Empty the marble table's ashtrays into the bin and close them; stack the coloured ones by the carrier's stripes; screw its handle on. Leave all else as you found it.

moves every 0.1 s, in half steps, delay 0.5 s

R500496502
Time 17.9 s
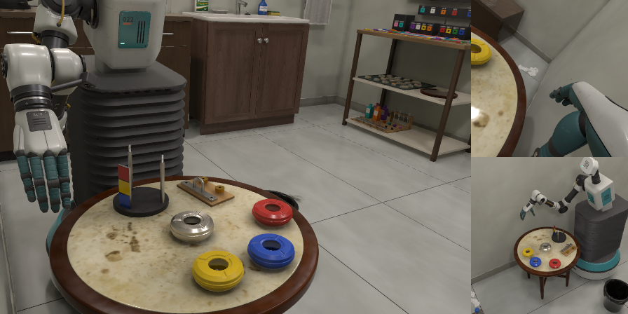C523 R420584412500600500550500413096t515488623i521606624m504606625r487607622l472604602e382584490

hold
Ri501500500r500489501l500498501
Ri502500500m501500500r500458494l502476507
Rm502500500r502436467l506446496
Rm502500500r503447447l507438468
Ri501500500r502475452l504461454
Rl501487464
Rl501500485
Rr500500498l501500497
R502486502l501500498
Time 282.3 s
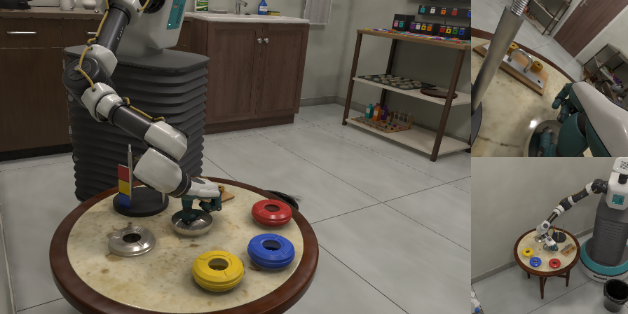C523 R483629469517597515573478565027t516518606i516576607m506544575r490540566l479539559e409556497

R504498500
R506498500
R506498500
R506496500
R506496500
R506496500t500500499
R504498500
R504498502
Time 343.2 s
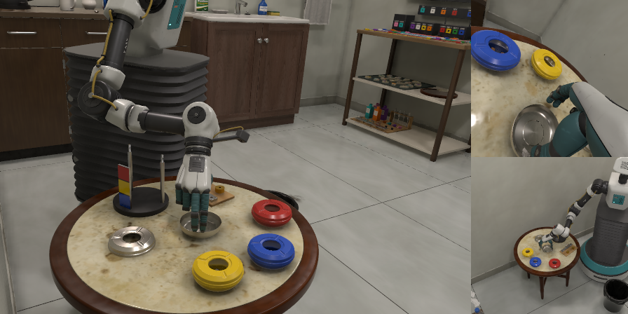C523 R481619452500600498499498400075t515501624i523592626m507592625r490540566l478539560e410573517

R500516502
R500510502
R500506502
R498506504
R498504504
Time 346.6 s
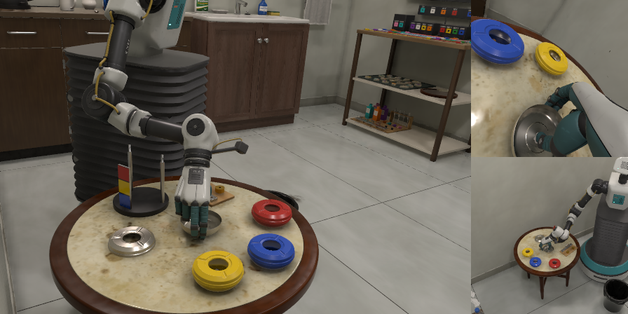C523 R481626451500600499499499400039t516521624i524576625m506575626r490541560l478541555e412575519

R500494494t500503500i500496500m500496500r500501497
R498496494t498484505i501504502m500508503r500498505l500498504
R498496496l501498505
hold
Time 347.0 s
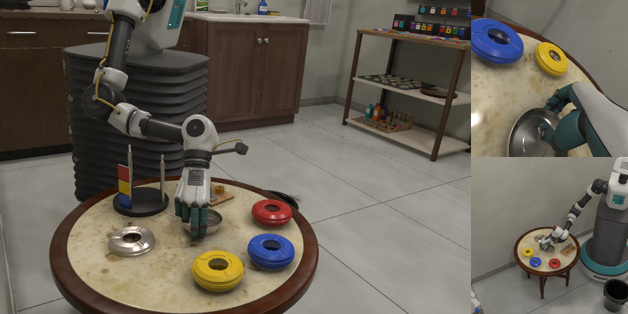C523 R481626450500600499499499400012t516538620i523566624m506564623r490542559l478541554e412575519

Rt500493501r500500502l500500502
Rt500496501r500500502l500500502
hold
Rr500500502
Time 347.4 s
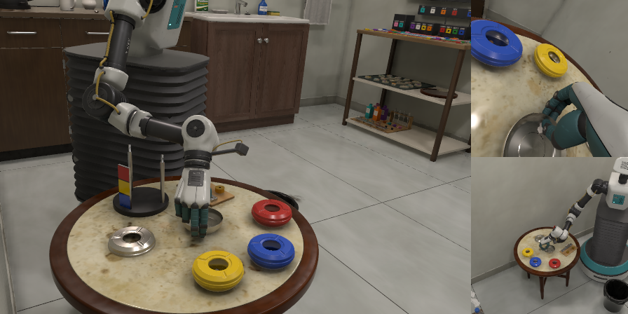C523 R481626449500600498499498400005t516541620i523562624m506559623r490542557l478541553e412574518

Rr500500502l500500501
R498490502t500497500i500503500m500502500
R498476502t500496500
R500462502t500498500l501499501
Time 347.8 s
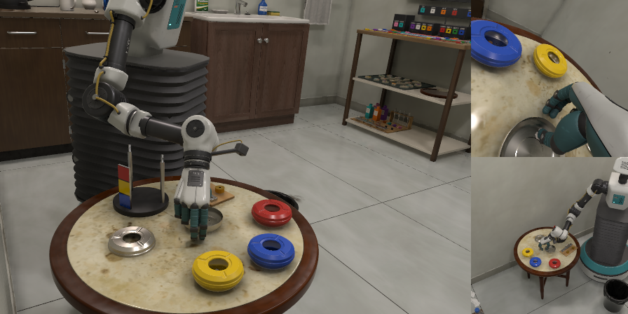C523 R481626449500600498499498400025t515527624i523567625m506567625r490541563l478540557e412574518

R500460502t500501500
R500468500
R500482500
hold
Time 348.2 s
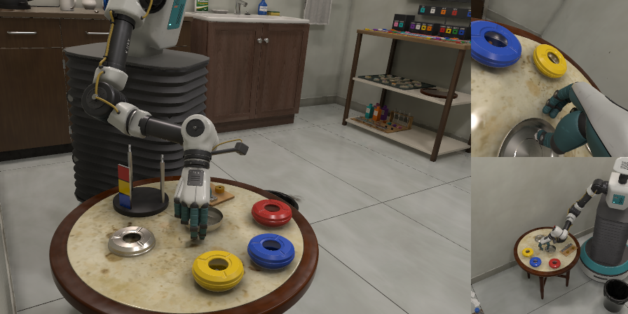C523 R481625449500600498499498400029t515524625i523568625m506568625r490541566l478540559e412574518

hold
hold
hold
hold
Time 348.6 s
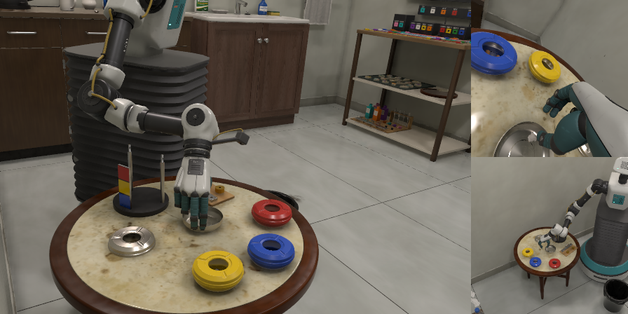C523 R481619449500600498499498400030t515524625i523570625m506569625r490540566l479539560e410572515

R500496502
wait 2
R500486504500488500500t500495500i500504500m500505500
R500476508500472500500t500483500i500516500m500516500
R500478510500456500500t500472500i500527500m500527500
R500490512500448500500t500469499i500531499m500532500
R500496514500442500500t500478498
R500496514500442500500
R500496514500442498500i500502499
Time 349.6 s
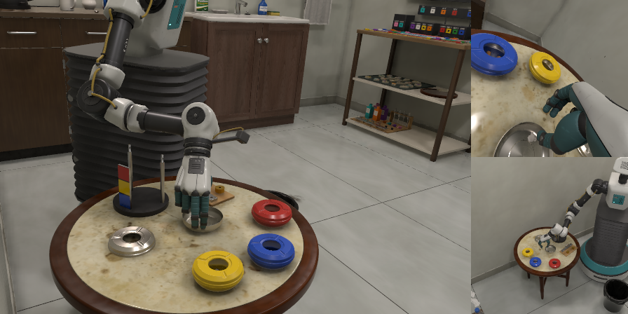C523 R481618449500600498502498400031t515524625i523570625m506570625r490540566l479539560e409571514

R500496514500442498500
R500496514500442500500t500499500
R500496514500442500500
R500496514500442500500
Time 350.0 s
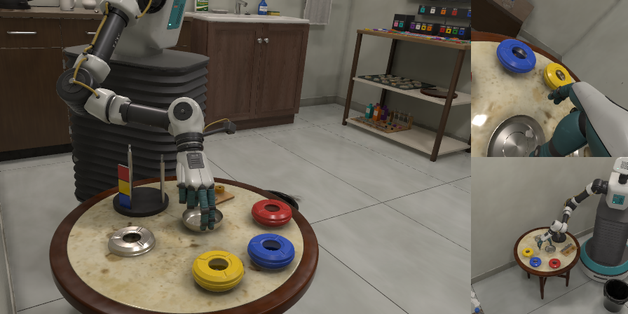C523 R482616451500600498536498407096t515491624i523604625m506603626r490540566l479539560e398563508

R498496514500442500500
R500494514500442498500
R500494514500442498500
R500496512500444500500
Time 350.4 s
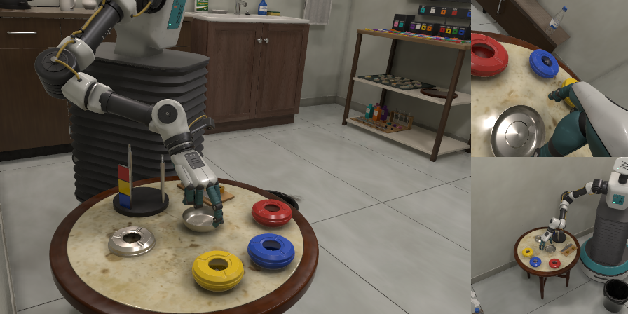C523 R482616453501600498567498426096t515488623i523602625m506606625r490540566l479539560e390551500

R498496512500446502500
R498496514502446502500
R498496516502442500500
R502494516500442500500
